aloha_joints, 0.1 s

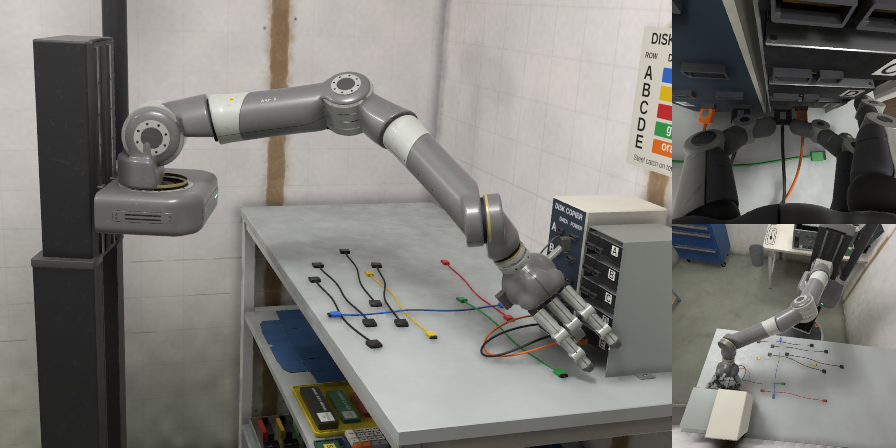R joints -5 75 -56 71 92 65 -23, 857 -238 53, 65 13 -75, 25 -97 5, 16, tips 0 -22 158, 30 99 175, 0 17 160, -30 94 176. Torso joints 774. Base. Camera 432 -1662 613, 0 97 -26, 100 2 5
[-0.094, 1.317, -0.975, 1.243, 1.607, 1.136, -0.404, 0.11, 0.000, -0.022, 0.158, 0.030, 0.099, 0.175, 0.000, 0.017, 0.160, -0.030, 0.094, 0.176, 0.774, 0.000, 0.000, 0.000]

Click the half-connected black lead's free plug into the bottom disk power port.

[-0.096, 1.318, -0.975, 1.239, 1.607, 1.133, -0.398, 0.01, 0.000, -0.015, 0.155, 0.030, 0.099, 0.175, 0.000, 0.005, 0.155, -0.030, 0.094, 0.177, 0.774, 0.000, 0.000, 0.000]
